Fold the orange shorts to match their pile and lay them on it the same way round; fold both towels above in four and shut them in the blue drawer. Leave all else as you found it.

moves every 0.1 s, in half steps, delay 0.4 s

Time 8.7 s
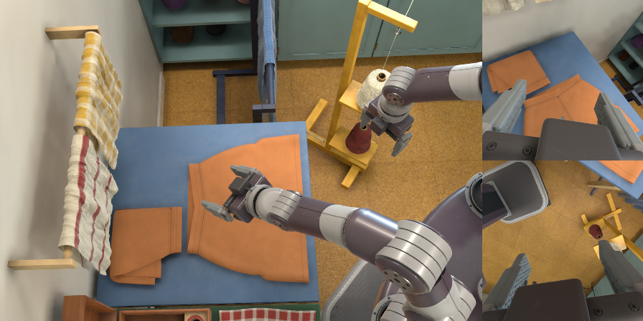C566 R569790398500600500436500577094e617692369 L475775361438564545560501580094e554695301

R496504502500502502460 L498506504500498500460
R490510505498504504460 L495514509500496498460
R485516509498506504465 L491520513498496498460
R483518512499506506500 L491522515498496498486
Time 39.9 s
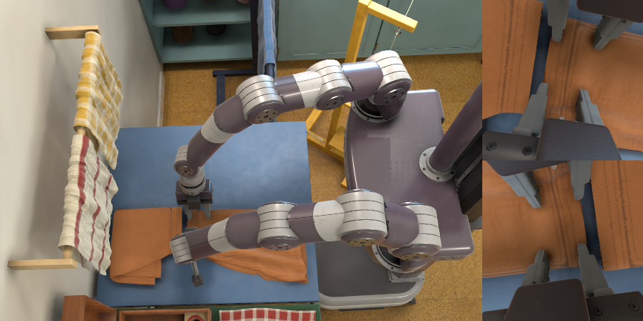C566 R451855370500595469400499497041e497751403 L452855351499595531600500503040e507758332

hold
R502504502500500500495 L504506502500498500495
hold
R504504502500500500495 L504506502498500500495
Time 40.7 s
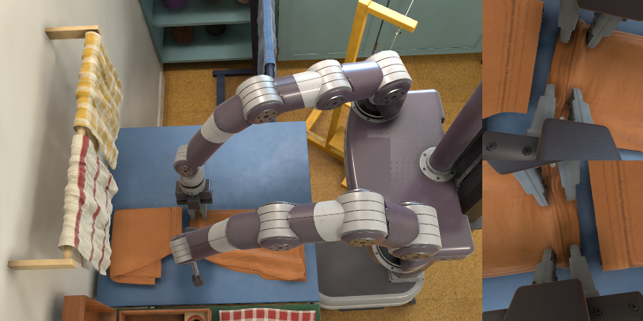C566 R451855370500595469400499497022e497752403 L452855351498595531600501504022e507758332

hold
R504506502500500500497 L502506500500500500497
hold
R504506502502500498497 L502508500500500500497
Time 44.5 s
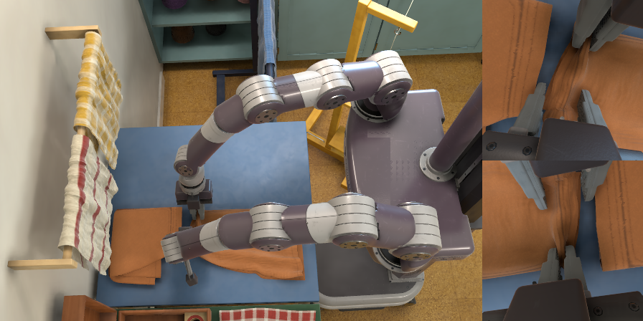C566 R451855370500595469400499497010e497751403 L449855352503595531600495503045e503760333

L512506501
L508506501500500500495
hold
L504506502500500500495
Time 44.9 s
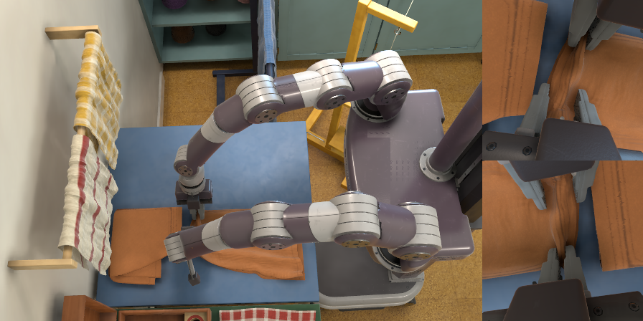C566 R451855370500595468400499497010e497751403 L451855352502595531600496503031e503758333

hold
L502506500500500500495
hold
L500506502500500502495
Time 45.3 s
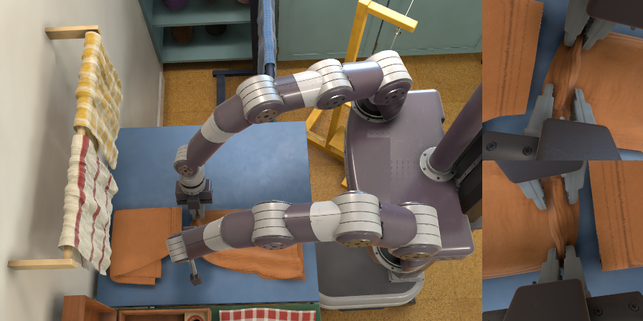C566 R451855370500595468400499497010e497751403 L452855352502595531600496503022e504757333

hold
L500506500500500500496
hold
L502506500500500500496
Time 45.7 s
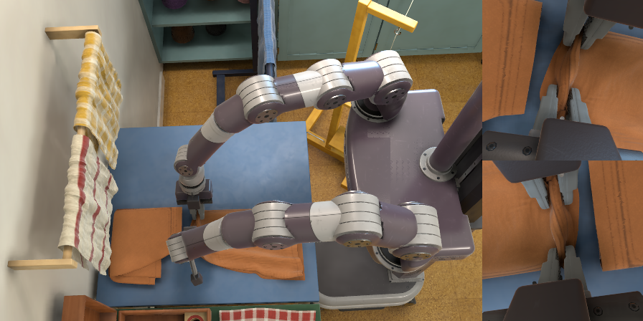C566 R451855370500595468400499497010e497752403 L452855352502595531600496503014e504757333

L502504500498500502500
R504500502502500502500 L502498500499500506497
R506492503502500504500 L502492500499500508497
R506484501500500504497 L504482500501500508497
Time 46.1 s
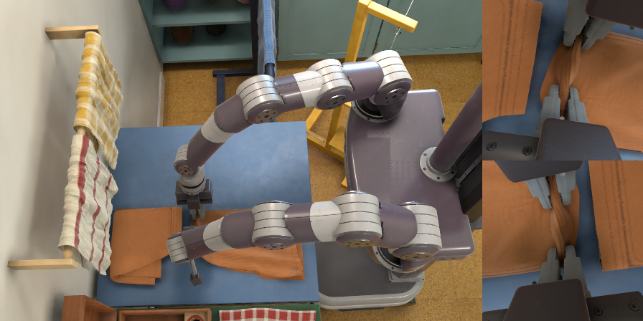C566 R451855370500595468400499497010e497752403 L452855352503595531600496503012e504757333

R506474501501500506500 L506472501501500510497
R506468501501500506500 L506468501499500510497
R508466499501500508500 L506466501499500510497
R508462499499500512500 L506460501499500514497
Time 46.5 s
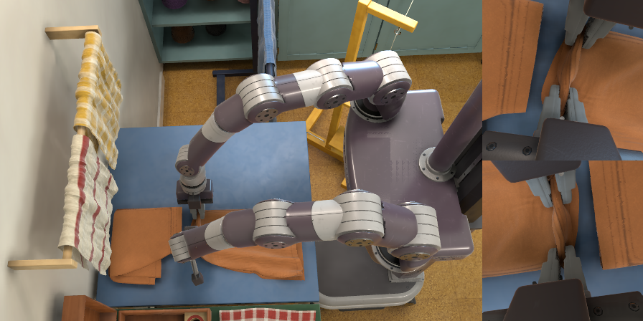C566 R451854370498595469400497497010e498750403 L452854352499595531600500503011e505755333

R508458501500500518500 L508456501500500518497
R512450503500500520500 L512450501500502520497
R516444503500498520500 L514444501500500520497
R514440503500500520500 L516440503498500520497
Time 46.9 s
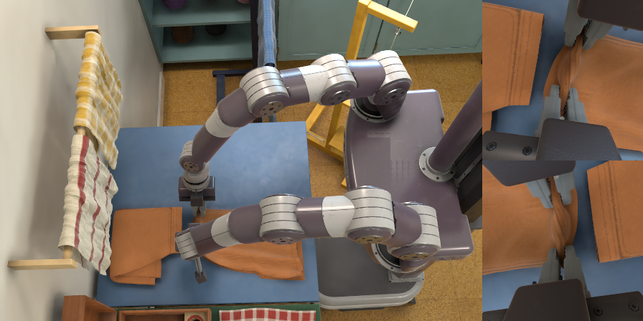C566 R452848370493595469400492497010e500743403 L453848352491595531600508504011e508748333

R512438503500500520500 L514438503498500520497
R510440503500500522500 L510438503500500520500
R508442503500500520500 L506440501500500520500
R504444504502500518500 L504444502500500518500
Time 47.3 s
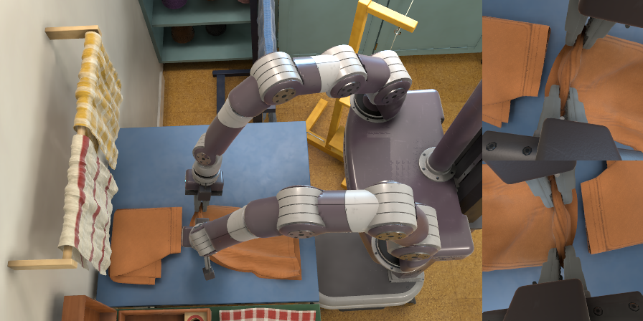C566 R455837370479592468403477497010e507731403 L455837352477592530597523504011e517737333

R502446502501500516500e533468507 L502444500499500516500
R502448500499500514500e531468507 L500444500499500514500
R500446500499500514500 L500446500499500514500
R500446502499500514500 L500446502499502514500
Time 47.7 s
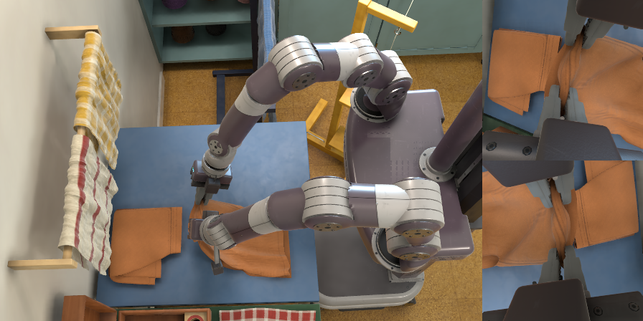C566 R456824370465588468407462497010e516720405 L457824353463588529592538503011e528727334

R500446500499500514500 L500446502499500514500
R500448500499500516500 L500446500499500514500
R500450502501500516500 L498448500499500516500
R500452500501500516500 L498452500499500516500
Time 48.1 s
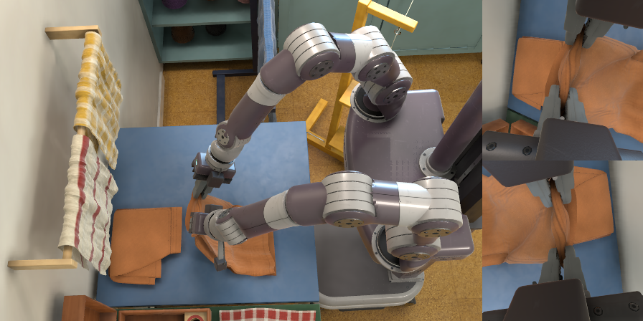C566 R456812370455584468412452497010e523713407 L457813353453584529588548503011e536721334

R498456500499500514500 L498454500499500514500
R496458500499500512500 L496456500501500512500e520484498
R492458501499500510497 L494458501501500510500e510478499
R486458499499500508500 L488458501499500508500
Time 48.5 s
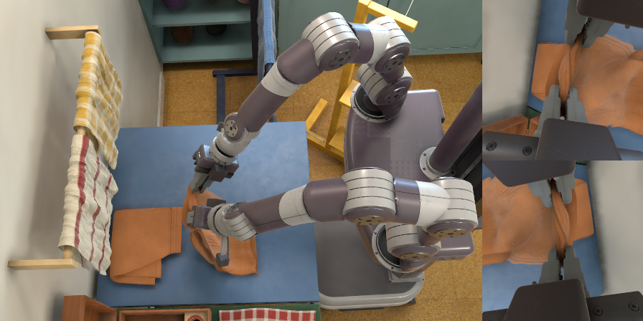C566 R456801371446578468418442498009e532709409 L456801353444578529582558502011e544718334

R482458502501500508500 L484460499499500508500
R480460502501500508500 L478460500501500508500
R478462500501500508500 L476460500501500510500
R474466498499500510500 L476466500499500510500
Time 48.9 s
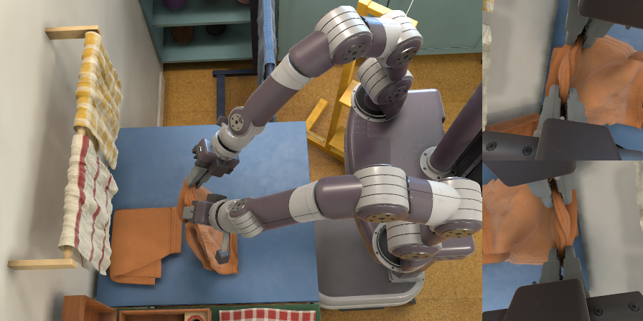C566 R454792370440573467424436498009e538707411 L455792353438573529577564502011e549714334

R472470499499500510500 L472468501499500510500
R472476501499500510500 L472476501501500508500
R472482501501500508500 L474484498501500508500
R472488501501500508500 L474490498501500508500
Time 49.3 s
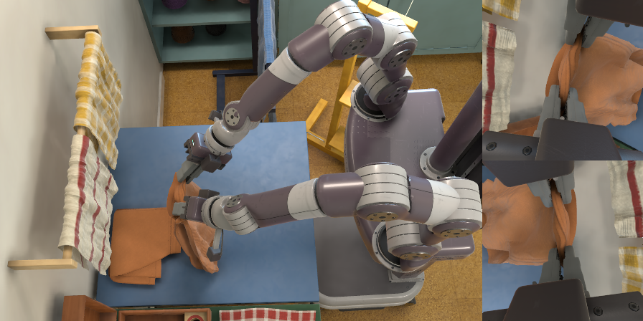C566 R449784370436569467427431498009e538704412 L450785352434569529572569502011e549712333

R472492501499500508500 L472492499499500508500
R472494501499500506500 L470494501499498508500
R470494501501500506500 L470494501501498506500
R468494499501500506500 L470496501501500506497
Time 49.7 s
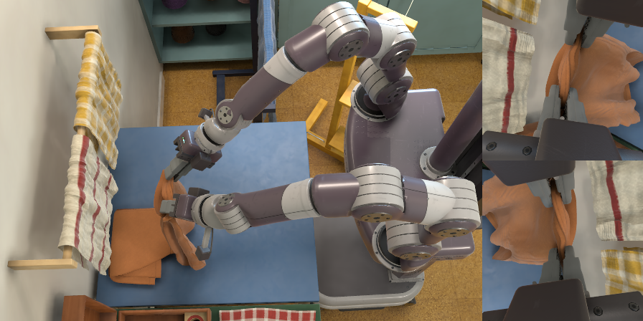C566 R443780370431565467432427498009e536705412 L443780352430565529568573502011e547713333

R468496499499500506500 L470496499501500508500
R472496501499500508500 L472496499499500508500
R474494500501500508500 L476496500499500506500
R478496500501500506500 L478496500501500506497
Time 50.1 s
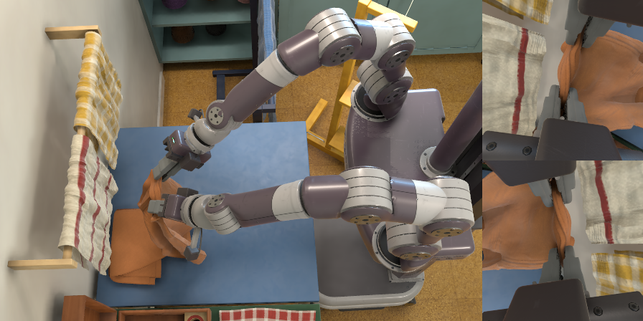C566 R436780370429562467435424498009e533708411 L436780352427562528565576502011e543716333

R480500500 L480502500500500504497
R482504502498500504500 L482506500500500504500
R482508502 L484508499500500504497
R486510499501500506500 L486510499500500504500
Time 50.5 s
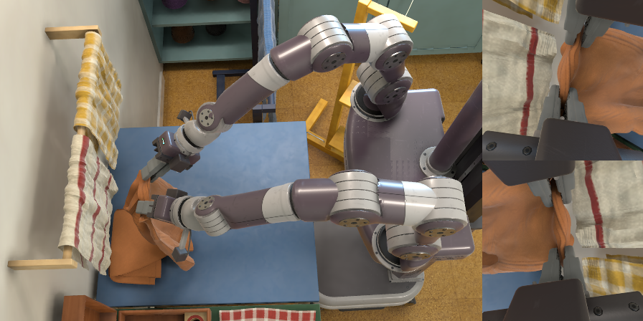C566 R429779370426559467439421498009e530713411 L430779352424559528561579502011e538720333

R486512499 L486512501498498504497
R488514501500500504500 L490516501498498504500
R490516501498500504500 L492516501500500504497
R496508500 L496508500
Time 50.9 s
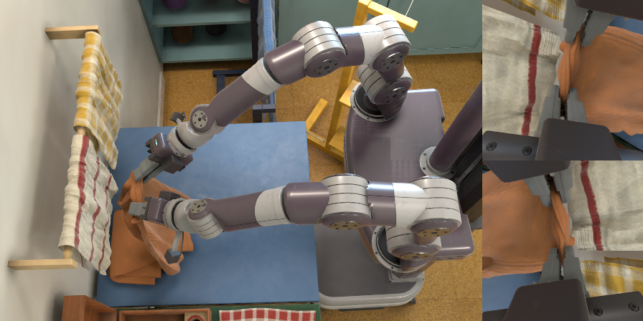C566 R425781370425557466440420498009e527717410 L425781352423556529559580502011e535724333

L500500500500500502497
hold
hold
hold
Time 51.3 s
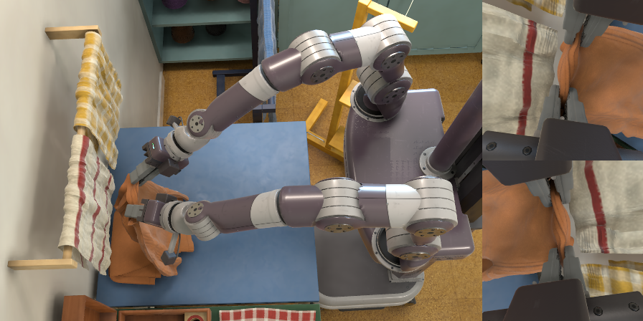C566 R422785369423555466443418498009e525723410 L422785352421555528557582502011e533728333

hold
hold
hold
hold
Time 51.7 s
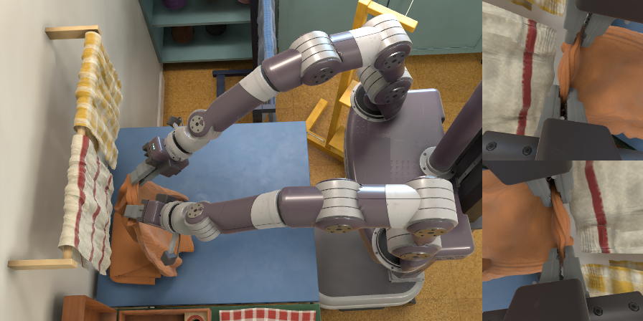C566 R422785369423554466443418498009e526724410 L422785351421554528557582502011e533729333

L504498500500500500497
hold
L502498502500500500497
L502498502500500500497
L502498500500500500497
L502498500500500500497
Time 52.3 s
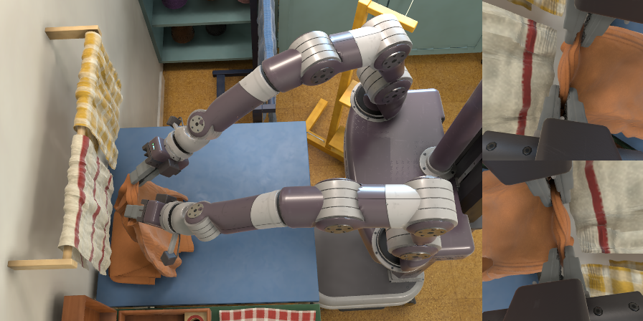C566 R422785369423554466443418498009e526724410 L422785351421554528557582502011e533729333

hold
hold
L502496502500500500497
L502496502500500500497
L504498500
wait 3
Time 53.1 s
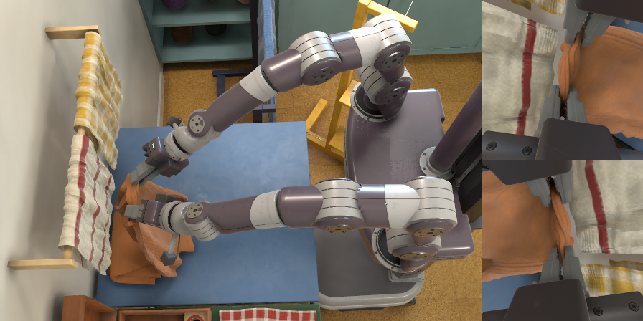C566 R422785369423554466443418498009e526724410 L422785351421554528557582502011e533729333

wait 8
Re500506500
hold
R504494502e500504500 L504494502
R510478501500500498500e504482502 L510476503500500498500e498498500
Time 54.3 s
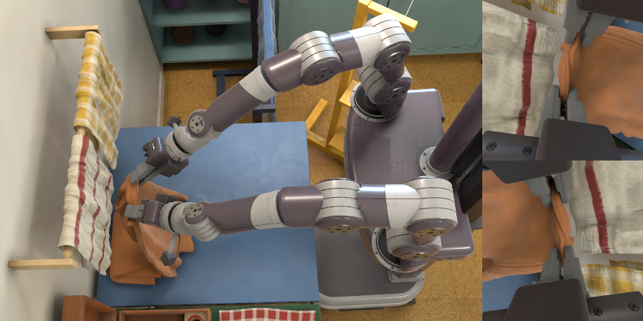C566 R422785369423554466443418498009e526724410 L422785351421555528557582502011e533729333

R518464502501500494500 L518460502499500494500
R524458500501500492500 L524454500499500492500
R526464500499500492500 L526460500501500492500
R526466498499500492500e504476502 L526468498501500492500e506444499
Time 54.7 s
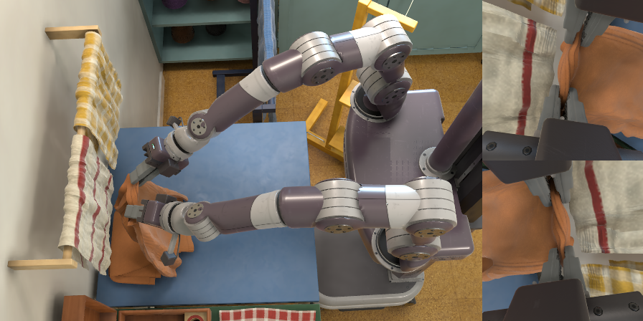C566 R422784369423554466443418498009e526725410 L422785351421555528557582502011e533729333

R528470497501500492500 L528474497501500492500
R534472497505500491500 L532480497505500491500
R539478492509500489500 L536486497509502489497
R541478492511502489500 L540486494511502489500
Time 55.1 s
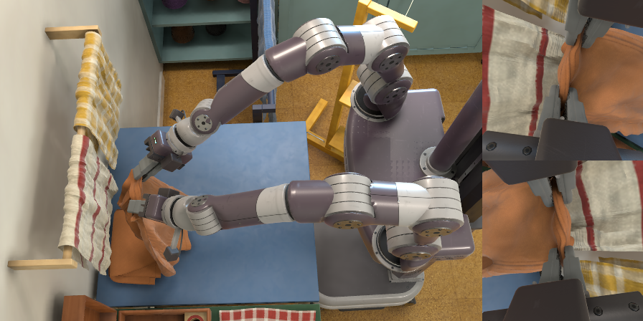C566 R426777370426558467439421498009e527713411 L427777352424559528562579502011e537722333

R541480492513502489500 L543488492511502489500
R545480492513502489500 L545490492513500487500
R547482492511502487500 L546492494513500487500
R543488492511500487500 L543494492511502489500
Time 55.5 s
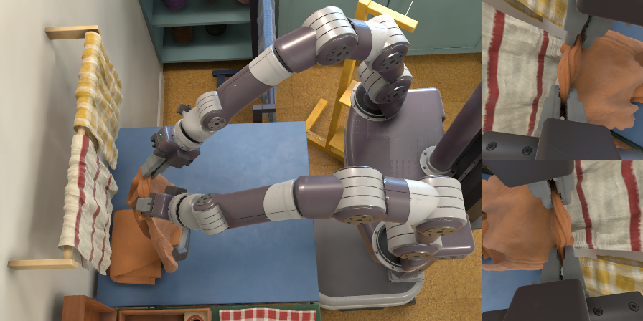C566 R433771369430564469433425495009e532706411 L433772351428562531567574505011e540714332

R539492492513500489500 L541498492511502489500
R537496493513502491500e508500495 L537500493511502489500e513486493
R537496493511502491500e508504495 L536500495511502491500e509482493
R535498491509502493500 L536500495511502493500e509484493
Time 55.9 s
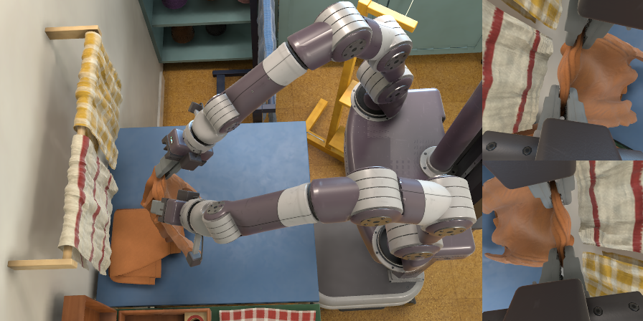C566 R442768367435573476427432490009e537702410 L442770349434565537573568511011e546710331

R535498493511502493500e506500495 L534500495511502493500e507486493
R534496493511502493500e506504495 L534502493511504493500e503486492
R533498491511502491500e504506496 L532504493511504493500e503488492
R531498491511502491500e501506494 L530504493511502493500e501488492
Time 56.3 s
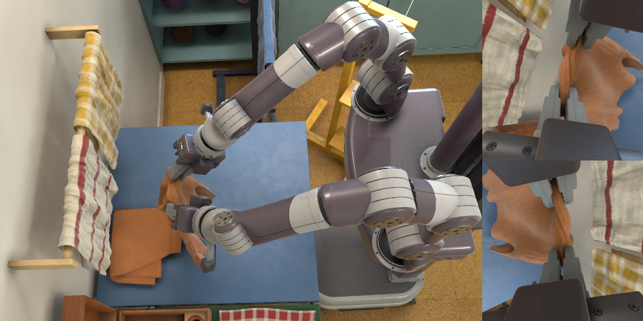C566 R450767365441579484423439485009e541701409 L450770347439566544578561515011e550707329

R531498491511502493500 L532506495509502491500e501490492
R529498491509502493500e501500492 L530508495509502491500e499494492
R527500492509502493500 L530508493511502493500
R527500492511502493500 L528510493511504493500
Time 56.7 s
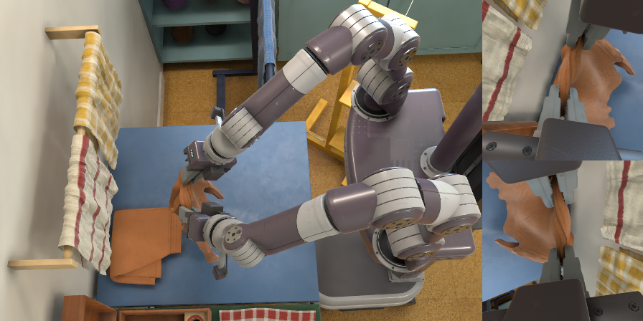C566 R457767363445583491419444481008e543701407 L457771346443565551581556519011e551704328

R523498492511502493500 L524510496509504493500
R516498495 L514506499506502495500
hold
hold
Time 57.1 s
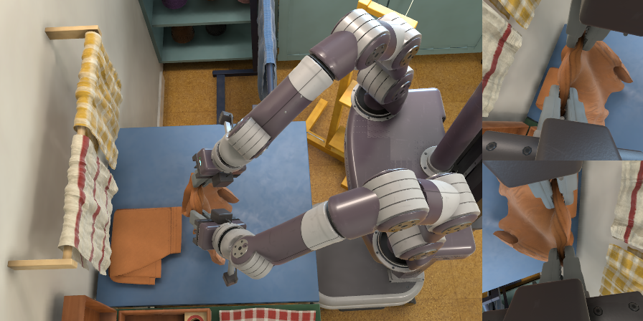C566 R463767361449586499416450479008e544702404 L463773344447564556584550522011e552703326

R502496504
L502498502
hold
hold
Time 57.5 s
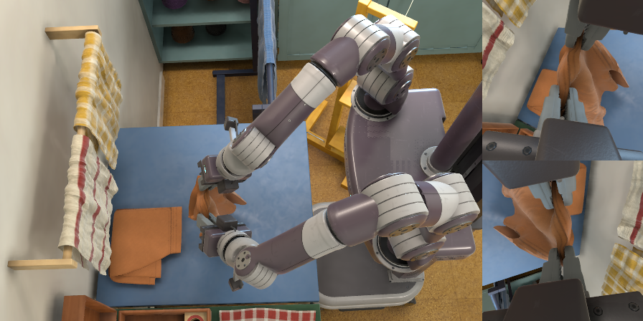C566 R466767360452587504414454477008e544702402 L466774343451563560586546523011e552703325

hold
hold
hold
hold
